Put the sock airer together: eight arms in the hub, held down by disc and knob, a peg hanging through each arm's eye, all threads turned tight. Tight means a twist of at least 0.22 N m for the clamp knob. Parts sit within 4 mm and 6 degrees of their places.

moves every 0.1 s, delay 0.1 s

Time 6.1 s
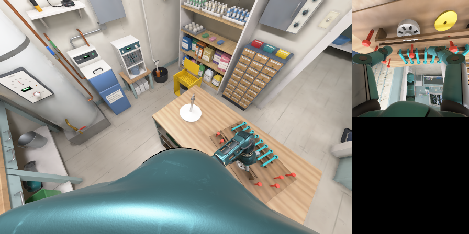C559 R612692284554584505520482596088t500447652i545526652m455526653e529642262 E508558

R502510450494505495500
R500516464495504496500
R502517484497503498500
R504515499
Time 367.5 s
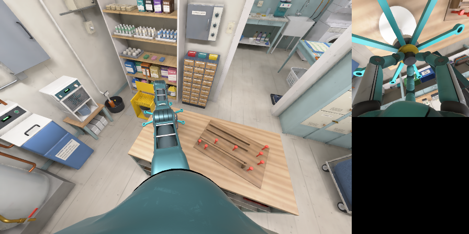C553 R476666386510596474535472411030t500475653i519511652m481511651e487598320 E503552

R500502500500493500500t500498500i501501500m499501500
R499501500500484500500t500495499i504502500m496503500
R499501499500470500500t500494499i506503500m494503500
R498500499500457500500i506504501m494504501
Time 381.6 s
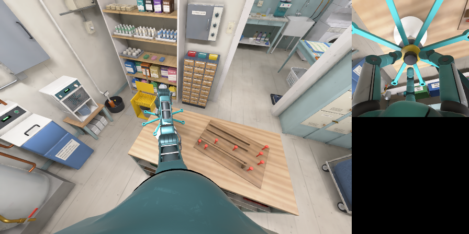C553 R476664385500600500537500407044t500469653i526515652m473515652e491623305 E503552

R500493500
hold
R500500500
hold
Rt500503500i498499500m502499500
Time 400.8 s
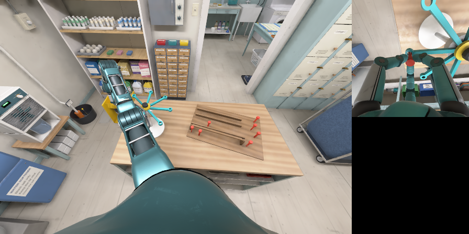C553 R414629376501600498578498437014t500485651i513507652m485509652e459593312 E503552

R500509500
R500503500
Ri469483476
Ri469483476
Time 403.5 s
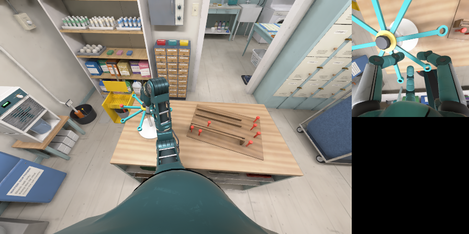C553 R471624359496598519570516430033t500476652i522513652m478513652e491627302 E503552

R566523498497507498500
R564526501495506498500
R563529504493506498500
R560534507490505499500
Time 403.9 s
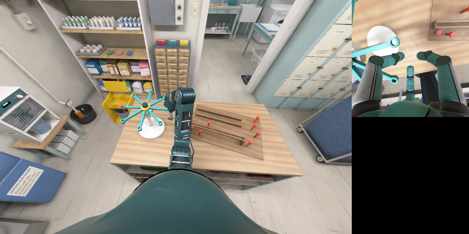C553 R503636358500599515562512422033t500476652i522513652m478513652e509633295 E503552

R554540509489504500500
R544547509491502500500
R533551508495501500500
R518544505
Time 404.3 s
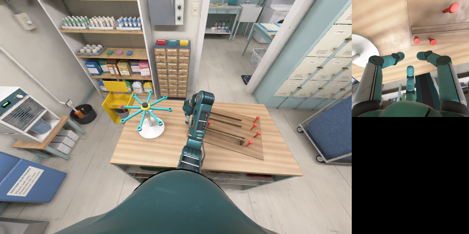C553 R522651361500600502558501419033t500476652i522513652m478513652e516632294 E503552

R506532502500500499500
R500519501
R499509501
R500504501
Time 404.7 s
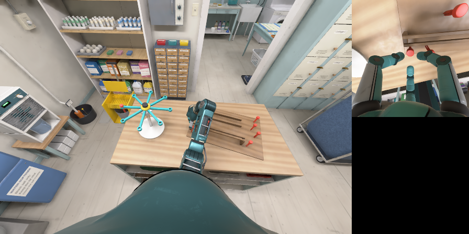C553 R527666362500600499558500418033t500476652i522513652m478513652e517634291 E503552

hold
hold
hold
hold
R500504500
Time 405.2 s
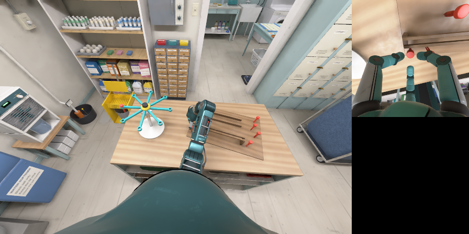C553 R527667362500600500558500419033t500476652i522513652m478513652e517634290 E503552

R500508500
R500512500
R500513500
R500511500
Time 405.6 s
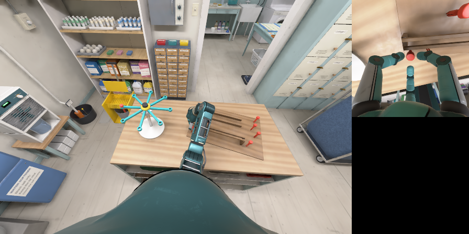C553 R527671362500600500558500418033t500476652i522513652m478513652e516635289 E503552

R500507500
hold
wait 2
Rt500504500i497498500m504498500
hold
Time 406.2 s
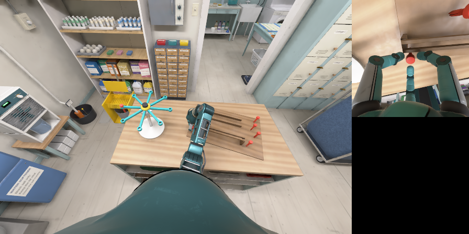C553 R527673362500600500558500418033t500476652i522513652m478512652e516635289 E503552

Rt500504500i497498500m504498500
Rt500504500i497498500m504498500
Rt500504500i497498500m504498500
Rt500504500i497498500m504498500
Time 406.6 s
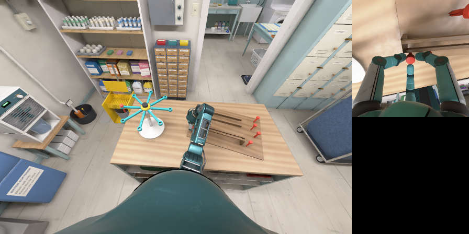C553 R527673362500600500558500419023t500481652i518511652m483510652e516635289 E503552

Rt500504500i497498500m504497500
Rt500499500i499499500m501500500
Rt500502499i496498499m504498498
R500497500t500505497i492496496m508495495
R500492500t500506497
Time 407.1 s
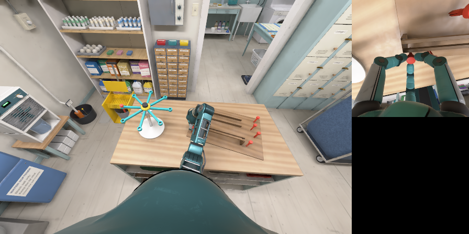C553 R527673362500600500558500419019t500483652i517510653m485509653e516635289 E503552

R497483499
R492473498
R482459498500499500500
R473448500500497500500
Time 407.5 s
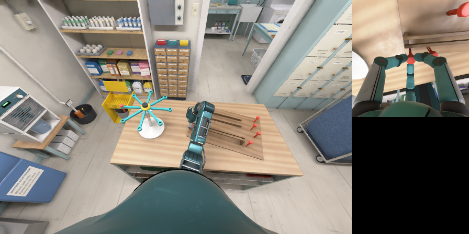C553 R525664362500600500558500419017t500484652i516509652m486508652e515634291 E503552

R467444505500494500500
R466444511499492500500
R465446517499490501500
R464447523499489501500
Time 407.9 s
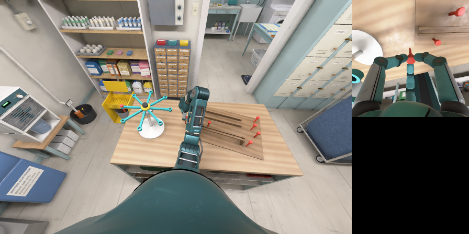C553 R513643364501600500564500423017t500484652i516509652m486508652e513627300 E503552

R464450528500489500500
R464453532500489500500
R464458537500490501500
R465463542500491501500
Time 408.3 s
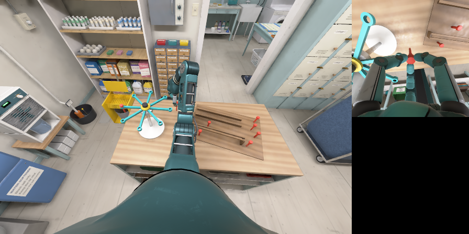C553 R498622375500600500576499435017t500484652i516509652m486508652e506609316 E503552

R468473543501494500500
R473484541
R481498532
R488507521
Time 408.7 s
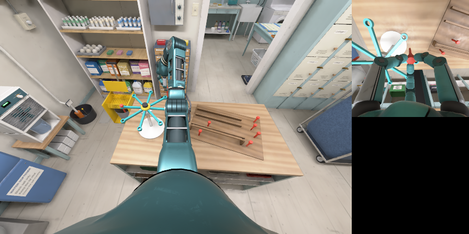C553 R483610394500600499581499442017t500484652i516509652m486508652e498581326 E503552

R496510511
R500508505
hold
hold
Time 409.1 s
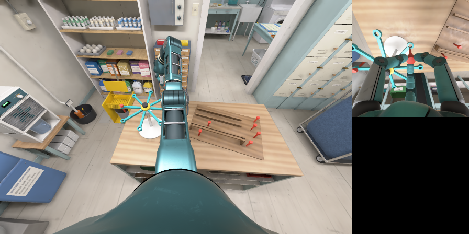C553 R481613398500600500581500442017t500484651i516509652m486508652e497579327 E503552

hold
Ri493495496m506496497
hold
hold
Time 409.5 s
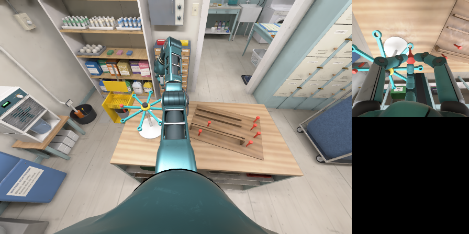C553 R481613398500600500581500442017t500484652i516509652m486508652e497580327 E503552

R499504500499500498500i494495497m506495497
R497508500498500496500i494495497m506495497
R497511500i494495497m506495497
R498514500i494495496
